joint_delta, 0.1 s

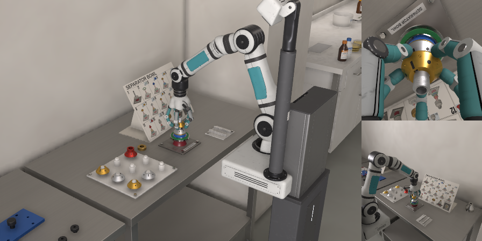R joints 1 16 113 0 51 -3, 532 -4 982, 0 0 -100, 100 5 0, 53, tips 0 -34 146, 33 -11 146, 21 28 146, -21 28 146, -33 -11 146. Torso joints 661. Base. Camera -699 1648 2007, 54 -72 -44, -80 -60 1

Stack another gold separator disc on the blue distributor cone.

R500517510500472499486t500509497i487505495m492489495r508489495l514505495
